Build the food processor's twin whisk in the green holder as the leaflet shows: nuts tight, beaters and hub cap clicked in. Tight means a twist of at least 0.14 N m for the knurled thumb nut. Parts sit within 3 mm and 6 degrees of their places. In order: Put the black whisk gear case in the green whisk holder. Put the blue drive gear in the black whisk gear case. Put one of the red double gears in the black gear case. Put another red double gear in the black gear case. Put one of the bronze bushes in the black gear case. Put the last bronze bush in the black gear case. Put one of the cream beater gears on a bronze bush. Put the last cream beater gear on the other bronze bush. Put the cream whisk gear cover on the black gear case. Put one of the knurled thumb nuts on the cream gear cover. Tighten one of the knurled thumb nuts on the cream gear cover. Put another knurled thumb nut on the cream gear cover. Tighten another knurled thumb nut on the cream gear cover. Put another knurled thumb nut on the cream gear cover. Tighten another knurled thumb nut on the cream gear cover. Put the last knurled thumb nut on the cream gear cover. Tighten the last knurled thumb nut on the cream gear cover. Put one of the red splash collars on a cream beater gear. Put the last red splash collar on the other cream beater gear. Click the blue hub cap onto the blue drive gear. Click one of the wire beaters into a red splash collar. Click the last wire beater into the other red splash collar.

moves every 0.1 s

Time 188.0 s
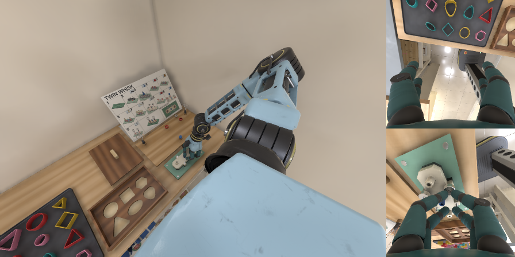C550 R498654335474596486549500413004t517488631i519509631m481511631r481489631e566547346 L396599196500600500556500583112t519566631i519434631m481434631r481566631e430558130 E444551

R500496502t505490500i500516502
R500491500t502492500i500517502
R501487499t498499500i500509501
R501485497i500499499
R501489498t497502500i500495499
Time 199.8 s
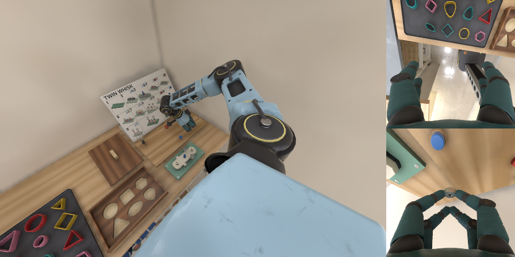C551 R501647376551585514475499597016t518483631i519515631m481504631r481493631e536558352 L396599195500600500556500583112t519566631i519434631m481434631r481566631e430559128 E444551

R476500427499531499500
R476500426499531500500
R476500427499530500500
R477500430499528500500
R479501437499526500500
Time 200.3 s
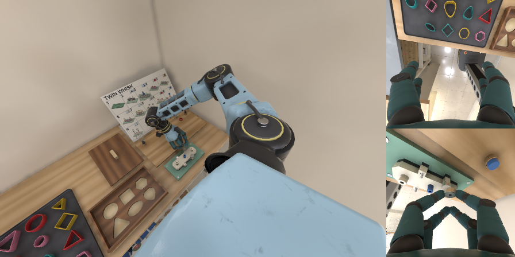C551 R490648345552585491518499598016t518483631i519515631m481504631r481493631e528561352 L396599195500600500556500583112t519566631i519434631m481434631r481566631e430558128 E444551

R484504452499521500500
R490508468499514500500
R495507483499508500500
hold
R500501498
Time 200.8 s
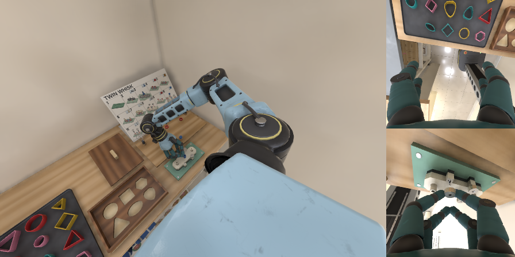C551 R486650334550585482534499594016t518483631i519515631m481504631r481493631e524564351 L396599195500600500556500583112t519566631i519434631m481434631r481566631e431558128 E444551

hold
hold
hold
R500502500499500501500
R500504500
R500505500
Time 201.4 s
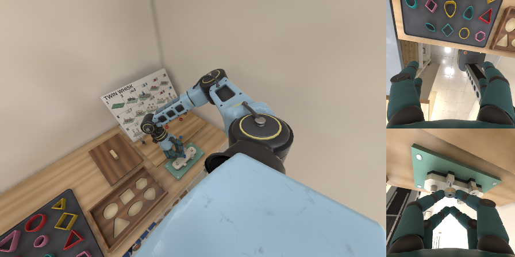C551 R486651334549585481534501594016t518483631i519515631m481504631r481493631e524564351 L396599195500600500556500583112t519566631i519434631m481434631r481566631e431558128 E444551

R500504500
R501504500
R501504500
R501505499
R501506499
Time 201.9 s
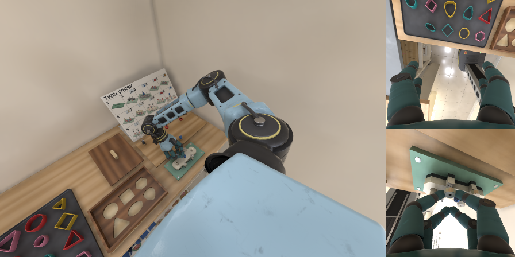C551 R486653334549585481534501594016t518483631i519515631m481504631r481493631e523565351 L396599195500600500556500583112t519566631i519434631m481434631r481566631e430558128 E444551

R501506499
R501505500
hold
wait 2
Rt500504499i500493498m500492497r500507497
Rt500499500i500499500m500501500r500501500
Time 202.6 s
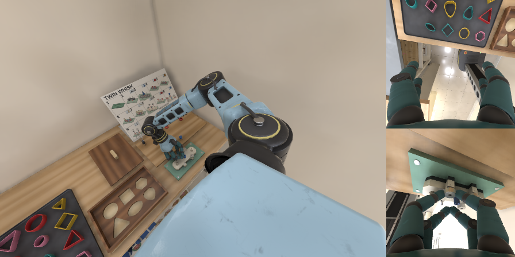C551 R486655334549585481534501594017t518483631i519516631m481505631r481493631e523566350 L396599195500600500556500583112t519566631i519434631m481434631r481566631e430558128 E444551

Rt500498500i500502500m500502500r500498500
Rt500496500i500504500m500504500r500496500
R501497499t500493500i500508500m500512500r500487500
R501493499t500493500m500515500
R501489500t500499500i500502500r500490500
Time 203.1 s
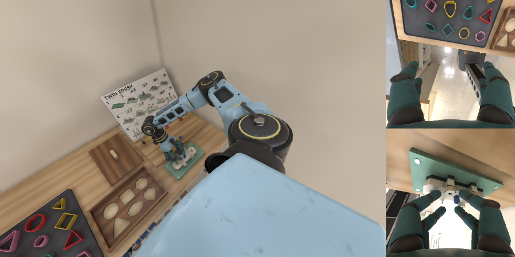C551 R486653334549585481534501594032t518475631i519523631m481517632r481481631e523566350 L396599195500600500556500583112t519566631i519434631m481434631r481566631e431558128 E444551

R501489500t500503500m500507499
R501492500t500503500
hold
hold
hold
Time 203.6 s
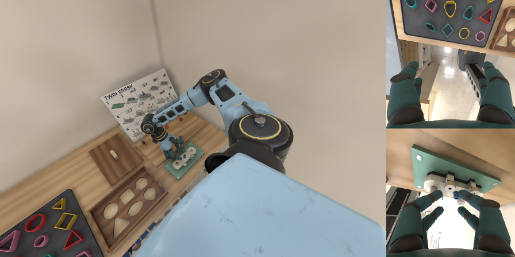C551 R486651334549585481534501594028t518478631i519522631m481522631r481478631e524565351 L396599195500600500556500583112t519566631i519434631m481434631r481566631e430558128 E444551

R501499499501490502500t500504500i500495500m500496500r500506500
R502499499501480504500
R502500500501472505500t500504500i500495500m500496500r500506500
R502500501501470505500t500504500i500495500m500496500r500506500
R502500502501470505500t500504500i500495500m500496500r500506500
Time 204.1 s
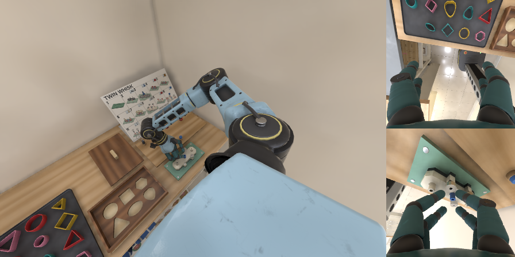C551 R486651335547588498502500600016t518484631i519515631m481517631r481485631e524564351 L396599195500600500556500583112t519566631i519434631m481434631r481566631e430558128 E444551

R502500502500470506500t500504500i500495500m500496500r500505500e501494501
R502500503499470506500t500504500i500495500m500496500
R501500502498469505500t500504500m500496500
R501500503498469505500t500501500m500498500r500503499
R501500502498470505500t500504499i500493498m500493498r500508497
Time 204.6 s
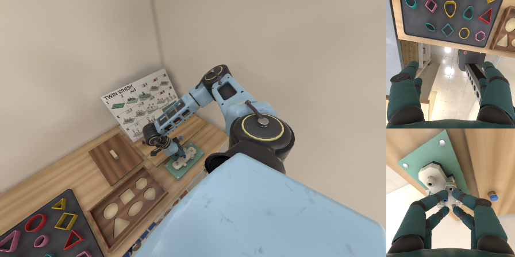C551 R486651337536592516457501590005t518488631i519510631m481512631r481490631e526561352 L396599195500600500556500583112t519566631i519434631m481434631r481566631e430558128 E444551

R501500503498470505500t500501499i500498499m500498499r500503499
R500500503497470505500t500504499i500494498m500494498r500505498
R500501503497470504500t500500501i500503501m500501501r500496501
R499501502496470504500
R499500502496470503500
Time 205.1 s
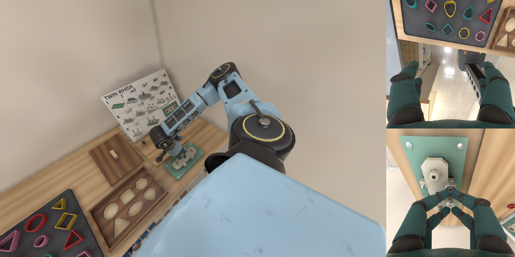C551 R485652338520595525422500562002t518490631i519509631m481509631r481491630e532560352 L396599195500600500556500583112t519566631i519434631m481434631r481566631e430558128 E444551

R499500502496470503500
R498500502495469503500
R498501502495469503500
R498502502495470502500
R498504502495472501500
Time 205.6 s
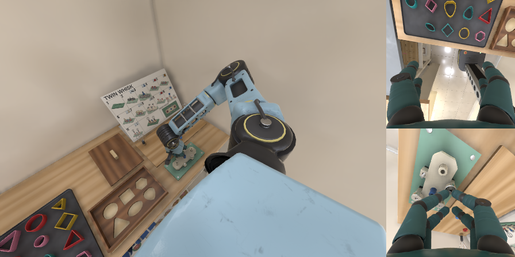C551 R483652339505597524402500521003t518490631i519510631m481510631r481490631e539558352 L396599195500600500556500583112t519566631i519434631m481434631r481566631e430558128 E444551

R499506501497480501500
R500508500498492501500e499500500
R503507499499514500500e492500501
R505506499500535500500
R507506498500554500500t501500500
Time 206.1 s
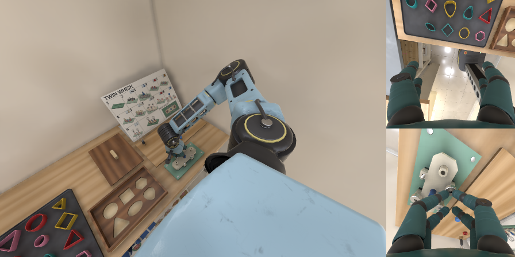C550 R483654339506598521405500531004t518490631i519511631m481510631r481490631e539558353 L396599196500600500556500583112t519566631i519434631m481434631r481566631e430558129 E444551

R508506496500565500500
R508505494500572499500
R507505493500574499500m500499500
R505505491500575499500t501503499i500494498m500494498r500505498e497504500
R504505491500574499500t501506498i500490496m500490496r500510496
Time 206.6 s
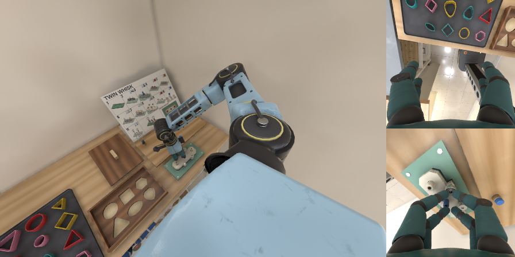C551 R486653336521598504481500598005t518490631i519511630m481507630r481492630e537560352 L396599196500600500556500583112t519566631i519434631m481434631r481566631e430558129 E444551

R501505490500574499500t501507497i500488495m500490495r500511495
R500505490500574499500r500508496
R497505491499575499500i500489496m500493497r500507497
R496505492499575499500i500488496m500493497
R494505494499575499500t500507497i500487495m500492496r500508496
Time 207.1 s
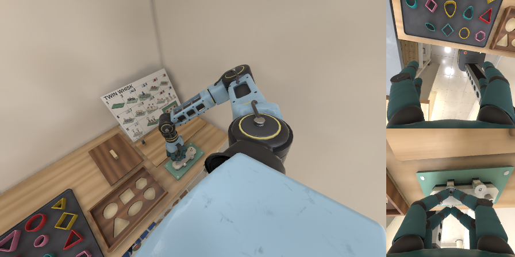C551 R484653332512598483579501561005t518490630i519511630m481506629r481494629e542561352 L396599196500600500556500583112t519566631i519434631m481434631r481566631e430558129 E444551

R493505495498574499500e515497498
R493505497498574499500
R492505499498575500500
R493505501498575500500
R493505502498575500500
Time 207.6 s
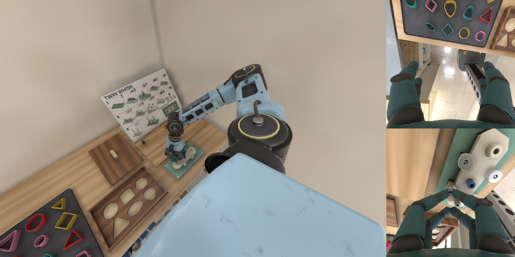C550 R480654332490598481590501457005t518490630i519511630m481506629r481494629e550560350 L396599196500600500556500583112t519566631i519434631m481434631r481566631e430558129 E444551

R494505504498574500500
R495505506498574500500
R497505507498574500500
R498505508499574501500
R500505507499570501500
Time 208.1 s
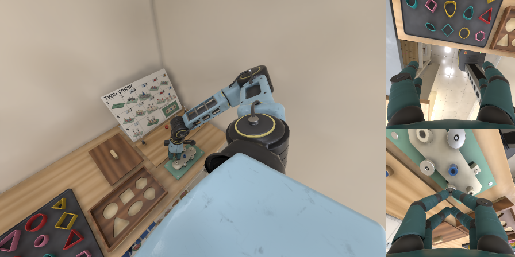C550 R478654336478598500503501400005t518490630i519510630m481506629r481494629e554560349 L396599196500600500556500583112t519566631i519434631m481434631r481566631e430558129 E444551

R501505507499562501500e495505501
R502505505499542501500e494504501
R501505502499522501500e495500502
Re496501501
hold
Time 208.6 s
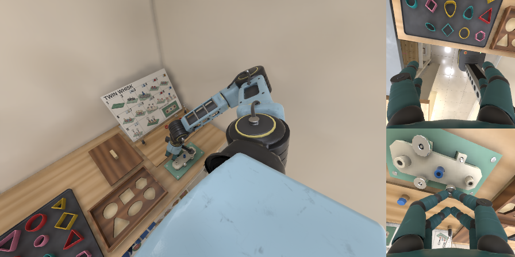C550 R478653337480597509458500409005t518489630i519510630m481506629r481494629e553561349 L396599196500600500556500583112t519566631i519434631m481434631r481566631e430558129 E444551

hold
R501501500i500489496m500493497r500507497
R501497500500498501500t501506498i500491497m500495498r500505498
R500496498500482501500i500492497m500496498r500504498
R499495495500462500500t500505499i500493498m500497499r500503499
R500496492500445500500t500504499i500494498r500502499
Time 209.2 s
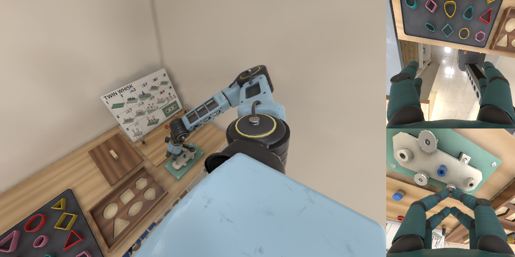C551 R479653336478597505476500403003t519490630i519510631m481506629r481493629e555560348 L396599195500600500556500583112t519566631i519434631m481434631r481566631e430558128 E444551

R501497490500435500500i500495498m500498499
R503499491500430501500t500497501i500504501m500504501r500497501
R505500492500428501500
R506500493500427501500t500498501m500503501r500497501
R507500494500427500500i500501501e485500505
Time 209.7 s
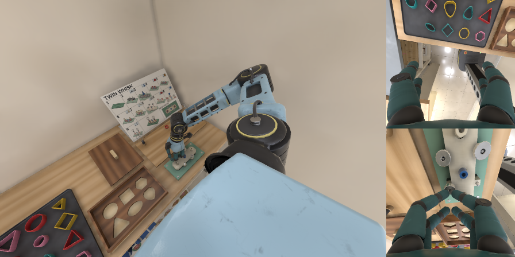C551 R480652332484597484570500429003t519490631i519510630m481509630r481491630e554560349 L396599195500600500556500583112t519566631i519434631m481434631r481566631e430558128 E444551

R508499495500427500500r500499501e482501505
R510499497500427500500e480501505
R510499499500427500500e479500505
R510500501500427500500e480503504
R509500503500428500500e479501504
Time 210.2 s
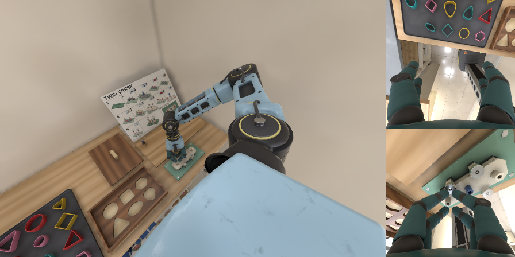C551 R484652331506597478595501531004t519490631i519510631m481510631r481490631e546560351 L396599195500600500556500583112t519566631i519434631m481434631r481566631e430558128 E444551

R508500505500428500500e482501503
R506499507500428500500
R505499508500428500500
R503499508501428500500
R502500509501428500500
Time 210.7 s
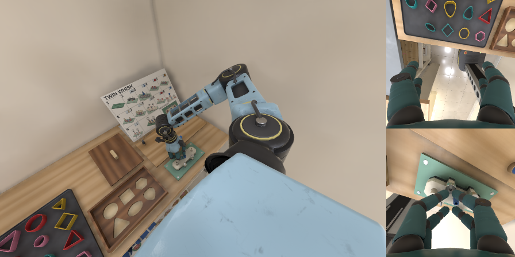C551 R487652334522598496517501599004t519490631i519510631m481510631r481490631e540561352 L396599195500600500556500583112t519566631i519434631m481434631r481566631e430558128 E444551

R500500508500428500500e493497501
R498500508500428500500e497495501
R496499507500428500500e500493501
R495500506500428500500
R494501504500433500500
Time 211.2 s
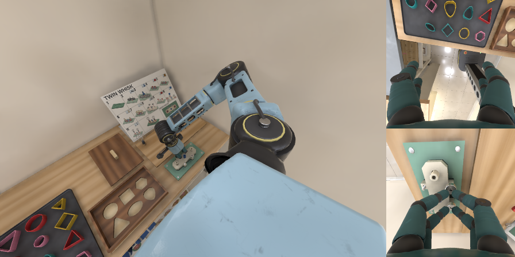C551 R485652338513598517421500561004t519490631i519510631m481510631r481490631e539559352 L396599195500600500556500583112t519566631i519434631m481434631r481566631e430558128 E444551

R494503502500440500500
R496506501501460500500
R499508500500483500500
R503507499500511500500
R506506498500534500500
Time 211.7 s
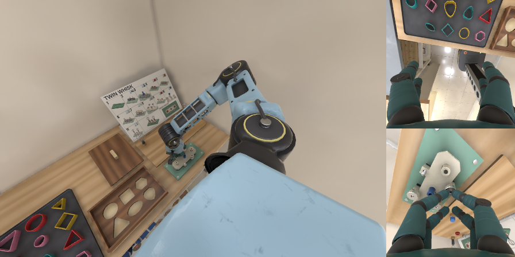C551 R483654340503598522401500514004t518490631i519510631m481510631r481490631e540558352 L396599195500600500556500583112t519566631i519434631m481434631r481566631e430558129 E444551

R508505497500553500500
R508505496500565500500
R508505494500571500500e490506500
R507505492500574499500i500500501e493505500
R505505491500575499500e495503500
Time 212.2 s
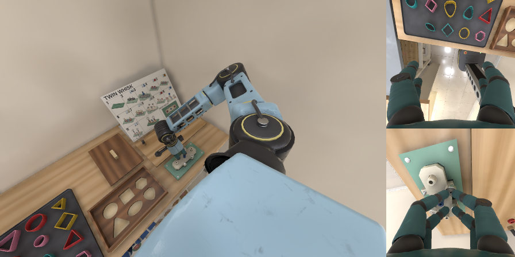C551 R486653338518598511451500587004t518490631i519510631m481510631r481490631e538560352 L396599196500600500556500583112t519566631i519434631m481434631r481566631e430558129 E444551

R504505490500575499500t501500501
R502505490500574499500
R500505490499574499500
R498506492499575499500
R496506492499575499500t500499501i500499501
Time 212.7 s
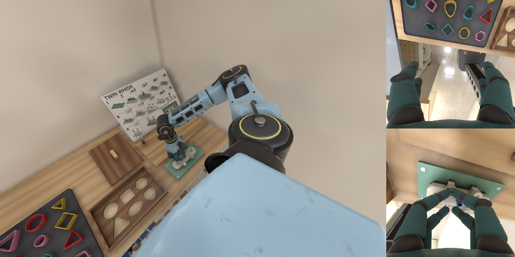C550 R485653333517598488555501583004t519491631i519511631m481510631r481490631e541561352 L396599196500600500556500583112t519566631i519434631m481434631r481566631e430558129 E444551

R495506494499575499500
R494506495498574499500t500498501
R493506497498574499500e516499497
R493506499498574500500i500499501e516497497
R493506501498574500500i500499501e515496497
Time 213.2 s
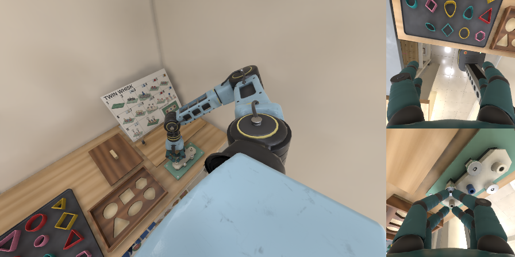C550 R481653332497598479599501489004t518490631i519510631m481510631r481490631e549561351 L396599196500600500556500583112t519566631i519434631m481434631r481566631e430558129 E444551

R493506503498575500500
R494506505497575500500
R495506506498575501500
R497506507498574501500
R498506508498573501500
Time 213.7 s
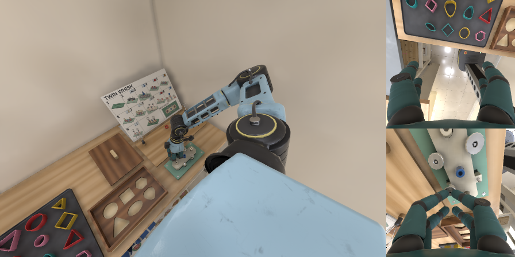C550 R478653334479598493535501406004t518489631i519509631m481510631r481490631e554560349 L396599196500600500556500583112t519566631i519434631m481434631r481566631e430558129 E444551

R500506508498569501500t501500500
R502506508499562501500i500501501
R502506505499542501500
R502506503499523501500
Rt500501500i500502501
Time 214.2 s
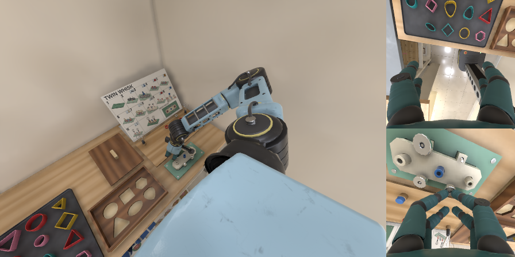C550 R478653337480597509460500409004t519489631i519509631m481510631r481490631e554562349 L396599196500600500556500583112t519566631i519434631m481434631r481566631e430558129 E444551

hold
hold
R501502500t501502500i500503500
R501498500500498501500
R501496498500481501500
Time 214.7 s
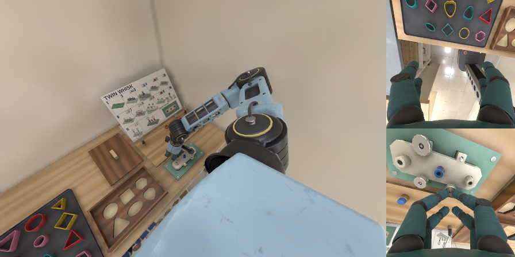C551 R478653337479597509460500408005t519490631i519511631m481510631r481490631e554562348 L396599195500600500556500583112t519566631i519434631m481434631r481566631e430558128 E444551

R500496495500462500500
R501497492500445500500t499500500i500499500
R501498491500435500500e499495501
R503499491500430501500e496495502
R504499492500428501500
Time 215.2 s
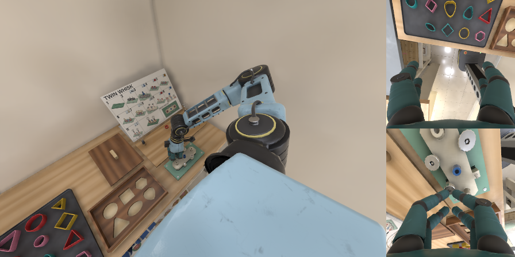C551 R479652334479597492534500406004t519490631i519510631m481510631r481490631e555560349 L396599195500600500556500583112t519566631i519434631m481434631r481566631e430558129 E444551

R506500493500428501500
R507500494500427500500
R509500495500427500500
R509499497500427500500
R510499499500428500500
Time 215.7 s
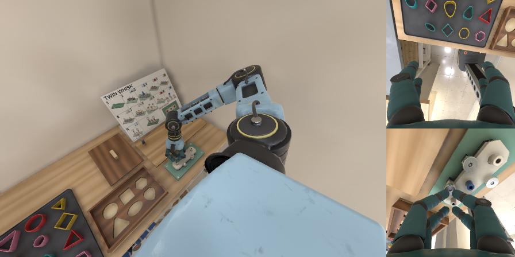C551 R482652331499597477600501498004t518490631i519510631m481510631r481490631e550560350 L396599195500600500556500583112t519566631i519434631m481434631r481566631e430558128 E444551

R510500501500428500500e480502504
R509500503500428500500e479500504
R508500505500428500500e480499504
R506499507500428500500
R505499507500428500500
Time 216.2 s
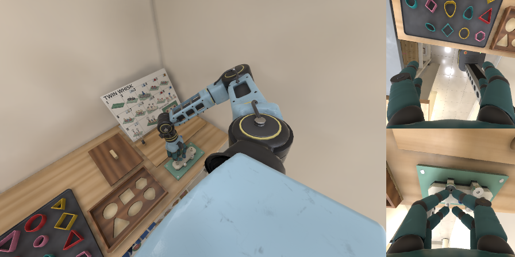C551 R486652333519598488549501587004t518490631i519510631m481510631r481490631e542561351 L396599195500600500556500583112t519566631i519434631m481434631r481566631e430558128 E444551

R503499508501428500500
R502500508501428500500
R500500508501428500500
R498500508500428500500e496494501
R496500507500428500500
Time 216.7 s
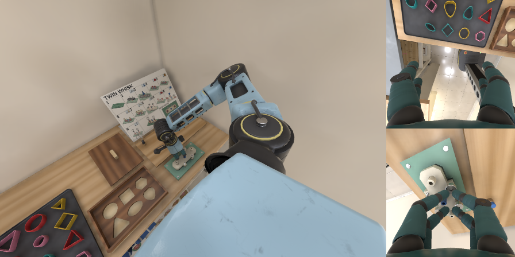C551 R486652337518598512445500584004t518490631i519510631m481510631r481490631e539561352 L396599195500600500556500583112t519566631i519434631m481434631r481566631e430558128 E444551

R494500506500429500500
R494501504501433500500
R494503502501441500500
R496506501500460500500
R499508501500483500500
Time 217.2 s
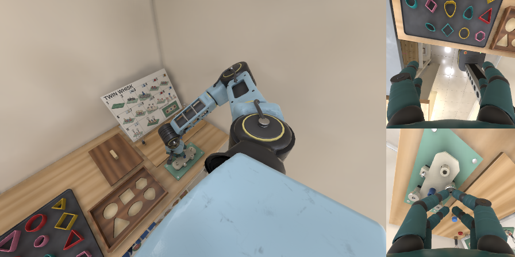C551 R483654339503598522401500513004t518490631i519510631m481510631r481490631e541559352 L396599195500600500556500583112t519566631i519434631m481434631r481566631e430558128 E444551

R503506500500511500500
R505506499500534500500
R507506498500553500500
R508505496500565500500t501500500e489507500
R508505494500571500500e490505500
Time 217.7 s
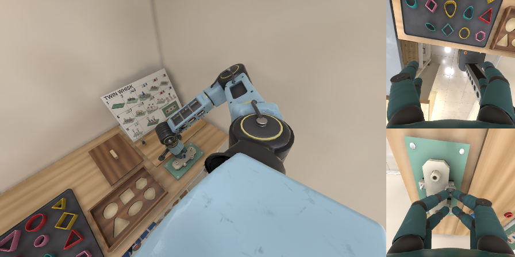C550 R485654339514598516426500567004t518490631i519510631m481510631r481490631e539561352 L396599196500600500556500583112t519566631i519434631m481434631r481566631e430558129 E444551

R507505493500574499500
R506505492500574499500
R504505491500574499500t502500500
R502505490500574499500t502500501
R500505491499575499500i500499501
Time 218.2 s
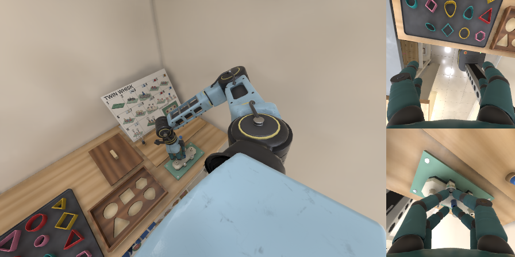C550 R486654335520598494526500597004t519491631i519511631m481510631r481490631e539562352 L396599196500600500556500583112t519566631i519434631m481434631r481566631e430558129 E444551

R498505492499575499500e510500499
R496505493499575499500
R495506494499574499500
R494506495498574499500t500499500
R493506497498574499500i500498501
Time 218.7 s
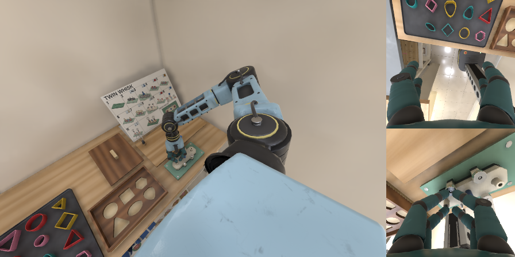C550 R483654332504598479598501521004t519490631i519510631m481510631r481490631e546562351 L396599196500600500556500583112t519566631i519434631m481434631r481566631e430558129 E444551

R493506499498574500500
R493506501498574500500
R493506503498575500500
R493506505498575500500
R494506506498574501500i500500501
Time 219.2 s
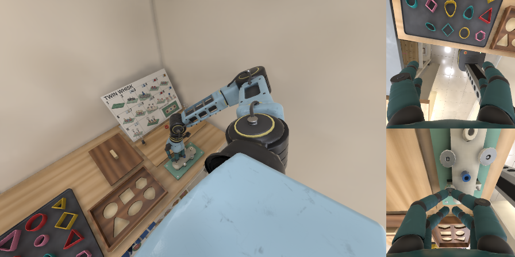C550 R479654333483598487563501422004t519489631i519509631m481510631r481490631e553561350 L396599196500600500556500583112t519566631i519434631m481434631r481566631e430558129 E444551

R496506508498574501500e504499499
R498506509498573501500
R500506509498570501500t500501500i500501501
R501506508499562501500
R502506506500542501500t500502500
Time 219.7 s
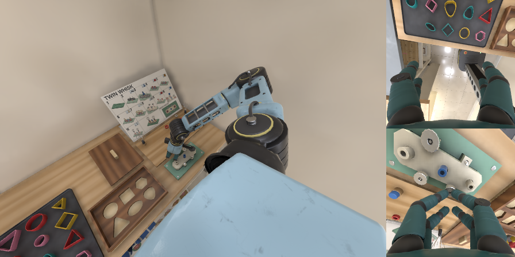C550 R478654337479598507468500405004t518489631i519509631m481510631r481490631e554561349 L396599196500600500556500583112t519566631i519434631m481434631r481566631e430558129 E444551

R501506503500522501500
Ri500502501
R501506501t501502500
hold
R501505501t501502500i500502501
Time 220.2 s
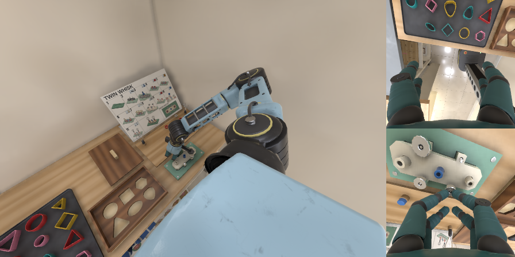C550 R478654337480598510458500409004t519490631i519510631m481510631r481490631e553562349 L396599196500600500556500583112t519566631i519434631m481434631r481566631e430558129 E444551

R501502500
R501498500499498501500
R500496498499482501500t500502500
R500496495500463501500
R500497492500445501500t500501500
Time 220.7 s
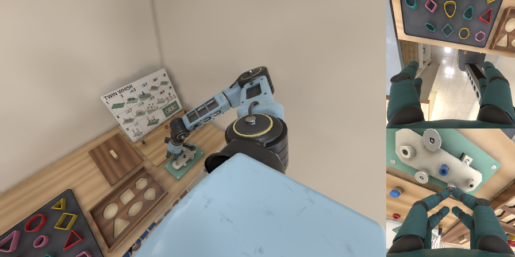C551 R478653336478597503484500401003t519491631i519511632m481510631r481490631e555561348 L396599195500600500556500583112t519566631i519434631m481434631r481566631e430558128 E444551

R501498491500436501500t500499500i500499499
R501499494500450501500
hold
R501500499500491500500
hold
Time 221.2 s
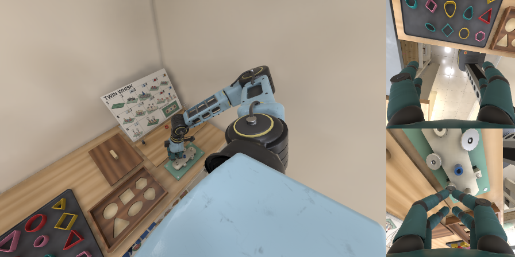C551 R478652334479597491536500407003t519490631i519510631m481510631r481490631e556560348 L396599195500600500556500583112t519566631i519434631m481434631r481566631e430558128 E444551

hold
R501499499
R501497500
R501495500
R501495500
hold
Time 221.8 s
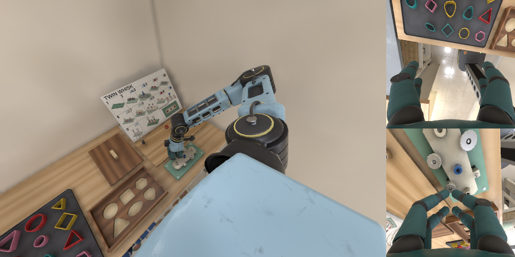C551 R479651334479597491536500407003t519490631i519510631m481510631r481490631e556560348 L396599195500600500556500583112t519566631i519434631m481434631r481566631e430558128 E444551

hold
hold
R501503497500481500500
R502505495500462500500
R504504493500445500500
